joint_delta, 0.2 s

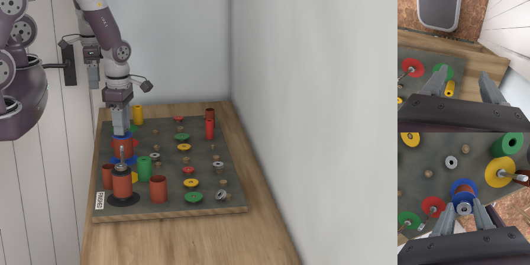R joints -33 22 34 101 -1 23 -128, 354 -1 120, 0 0 -100, -31 -95 0, 39. L joints 27 3 32 131 -1 14 -26, 266 295 162, 0 1 -100, -1 100 0, 66. Torso joints 797. Base. Camera 428 -1650 798, 8 92 -39, 100 -10 -2

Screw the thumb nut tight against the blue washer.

R499501499500499499237500 B500500500
